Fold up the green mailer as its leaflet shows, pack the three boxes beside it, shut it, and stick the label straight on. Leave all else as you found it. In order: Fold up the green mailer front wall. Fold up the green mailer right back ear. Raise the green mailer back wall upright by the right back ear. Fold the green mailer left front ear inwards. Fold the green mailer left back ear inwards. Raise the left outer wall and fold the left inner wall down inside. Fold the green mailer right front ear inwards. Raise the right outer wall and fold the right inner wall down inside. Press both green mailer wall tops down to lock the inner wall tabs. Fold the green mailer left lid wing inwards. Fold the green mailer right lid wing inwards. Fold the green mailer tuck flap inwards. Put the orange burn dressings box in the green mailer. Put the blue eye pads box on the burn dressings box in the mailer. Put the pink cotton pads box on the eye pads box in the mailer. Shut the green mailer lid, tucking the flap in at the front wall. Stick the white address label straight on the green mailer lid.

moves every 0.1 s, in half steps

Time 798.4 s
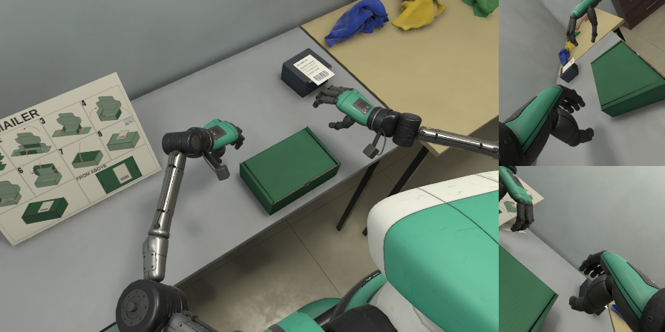C558 R557704426455579542441438552056t515512624i521582625m504582625r487582621l473585609e669670357 L491714397503598517430514430047t515484624i521423625m504423625r488422622l472420609e462678291

R534518563523488522500
R536526564523488522500
R539530566525488522500
R539534566525490522500
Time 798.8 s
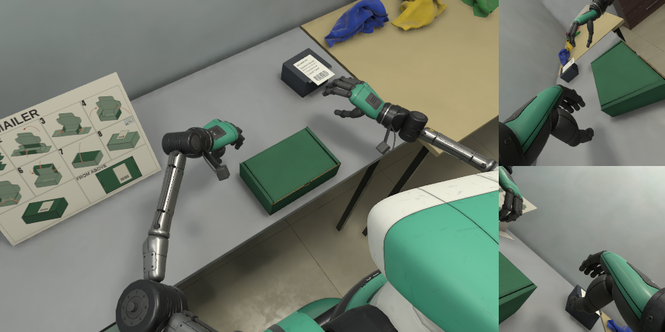C558 R564709439441564550447423536056t515512624i521582625m504582625r487582621l473585609e665687349 L491714397503598517430514430047t515484624i521423625m504423625r488422622l472420609e462678291

R536534564525490522500e430588482
R534534563525488522500e419568502
R533532559523488520500
R519518536514494512500
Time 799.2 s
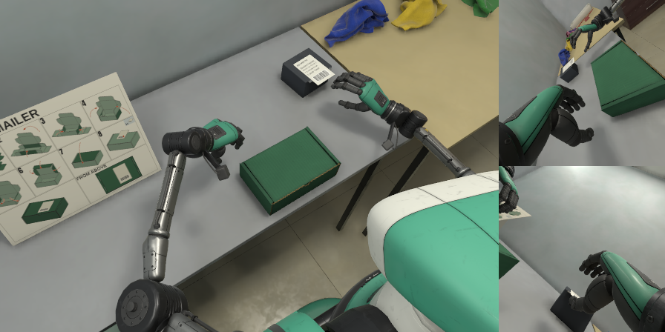C558 R573717453428542555459410515056t515512624i521582625m504582625r487582621l473585609e649701349 L491714397503598517430514430047t515484624i521423625m504423625r488422622l472420609e462678291

hold
hold
hold
hold
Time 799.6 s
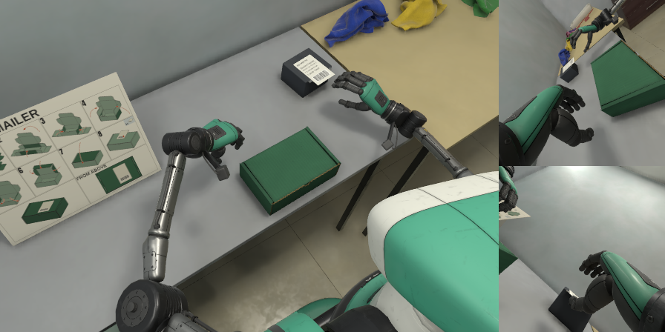C558 R573717454428542555459410515056t515512624i521582625m504582625r487582621l473585609e647702350 L491714397503598517430514430047t515484624i521423625m504423625r488422622l472420609e462678291

hold
hold
hold
L500500500
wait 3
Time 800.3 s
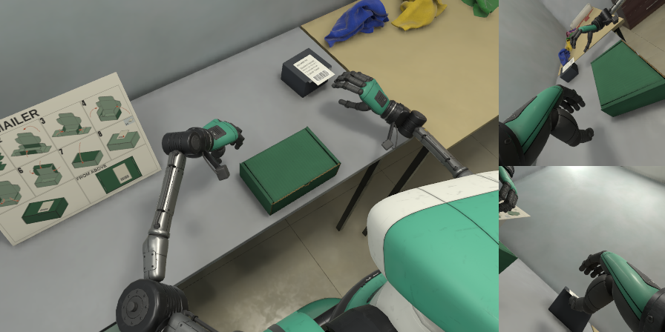C558 R573717454428542555459410515056t515512624i521582625m504582625r487582621l473585609e647702350 L491714397503598517430514430047t515484624i521423625m504423625r488422622l472420609e462678291

L500498500 B503500499
B510499495
B519498489
B524497486
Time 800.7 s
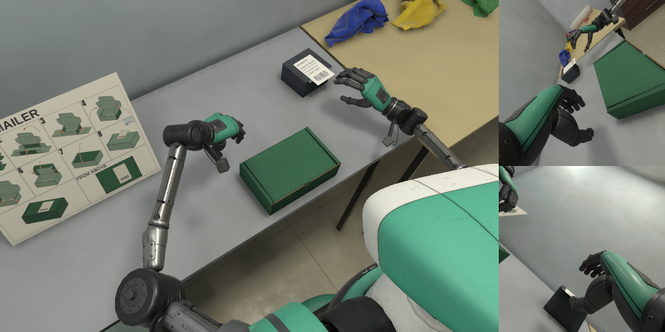C558 R575716458429542557460410515056t515512624i521582625m504582625r487582621l473585609e647702352 L491713403503598518429514431047t515484624i521423625m504423625r488422622l472420609e460678297

B524497487
B518498490
B509499495
hold
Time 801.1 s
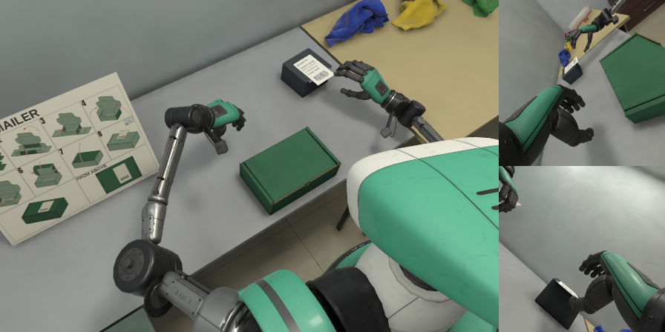C558 R576717465430542558460410517056t515512624i521582625m504582625r487582621l473585609e646702358 L491714413504599517427514433047t515484624i521423625m504423625r488422622l472420609e458678308

hold
hold
hold
hold
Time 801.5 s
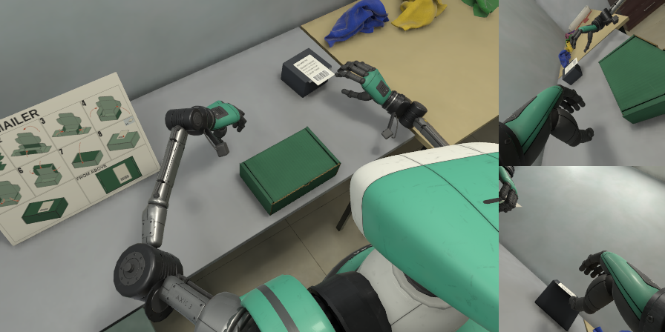C558 R577717464430542558460410517056t515512624i521582625m504582625r487582621l473585609e646702357 L492714412503598517427514433047t515484624i521423625m504423625r488422622l472420609e458678307

hold
hold
hold
hold
